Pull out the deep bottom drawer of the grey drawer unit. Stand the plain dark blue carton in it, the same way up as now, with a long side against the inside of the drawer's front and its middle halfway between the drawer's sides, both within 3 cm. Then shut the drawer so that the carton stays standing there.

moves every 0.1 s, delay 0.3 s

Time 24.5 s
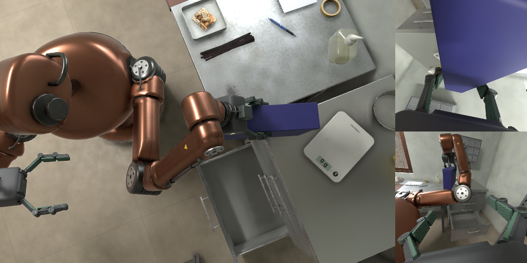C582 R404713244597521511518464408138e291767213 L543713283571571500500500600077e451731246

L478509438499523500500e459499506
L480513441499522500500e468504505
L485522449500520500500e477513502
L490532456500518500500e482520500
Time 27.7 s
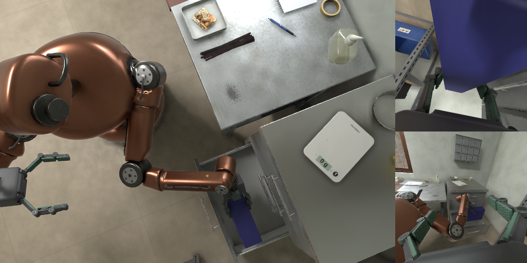C582 R404713244597521511518464408138e291767213 L541824211527571435593500538077e437790251

L499497501
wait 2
L500502501
L500510501
L499523500
L499534500
L498545500e496520510
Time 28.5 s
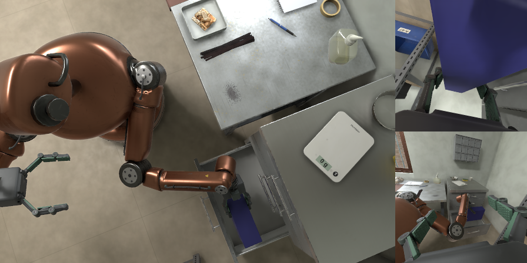C582 R404713244597521511518464408138e291767213 L541825211527571435592500538077e436791251

L499552501e497522511
L498557500e497522512
L498559501e499524513
L498559500e500523514
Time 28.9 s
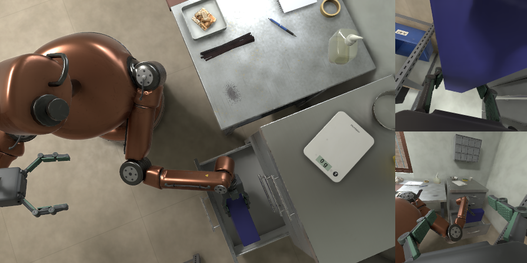C582 R404713244597521510518464408138e291767213 L541837211527571435593500538077e435798254

L498558501e502523514
L497556500e502521513
L496553500e503519512
L495548499e502517510
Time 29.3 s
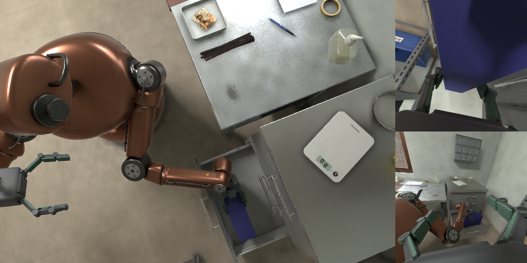C582 R404713244597521510518464408138e291767213 L540858211527571435593500538077e435806259

L494540499e502514509
L494530498e501510507
L493523499e500507506
L494514498
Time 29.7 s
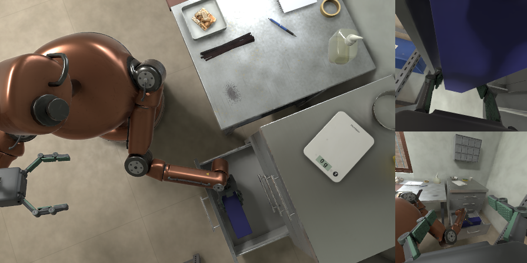C582 R404713244597521510518464408138e291767213 L539876210527571435593500538077e435812263

L495509499
hold
L499500500
hold
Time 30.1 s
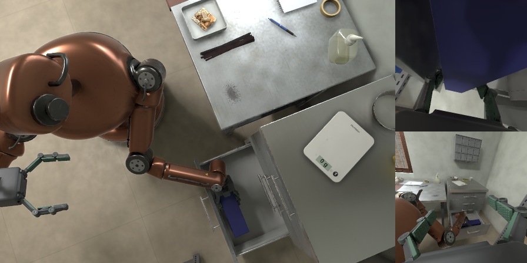C582 R404713244597521510518464408138e291767213 L537885210527571435592500538077e435814265

hold
hold
hold
L500499501
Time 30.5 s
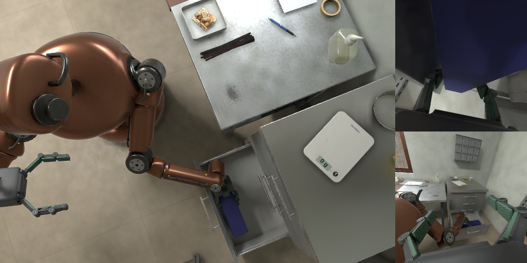C582 R404713244597521511518464408138e291767213 L536886210527571435592500538077e435814265

L500501501
L500504501
L500504500
L500504500
L500504501
L499505501
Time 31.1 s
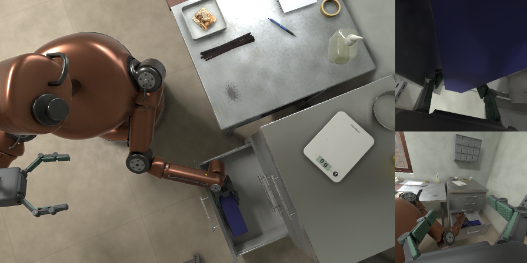C582 R404713244597521511518464408138e291767213 L536887210527571435592500538077e435815265

L499505501
L499506501
L499508501
L500499501
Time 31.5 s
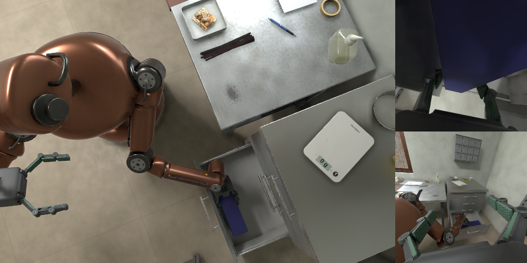C582 R404713244597521511518464408138e291767213 L537889210527571435592500538077e436816266

L499499501
hold
hold
hold
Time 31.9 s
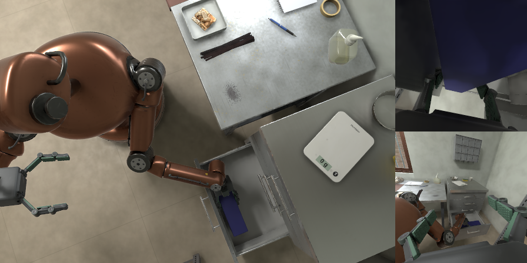C582 R404713244597521510518464408138e291767213 L537889210527570434592500538077e436816266

L500499500
L500498501
hold
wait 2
L500499500500500500510
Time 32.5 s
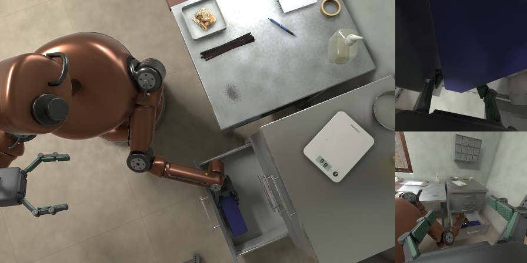C582 R404713244597521511518464408138e291767213 L537889210527571435592500538077e436816266

L500499500500500500508
hold
hold
hold
L500497500
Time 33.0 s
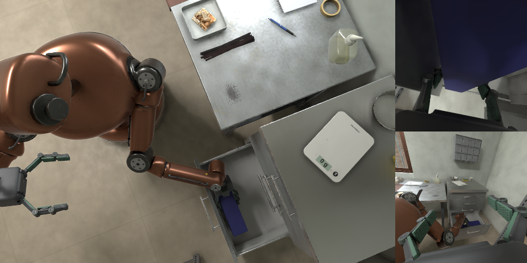C582 R404713244597521511518464408138e291767213 L537888210527571435592500538085e436816266

L499493500
L499484500
L499474500
L500461499e494486490
L500451497501501500500e494481487
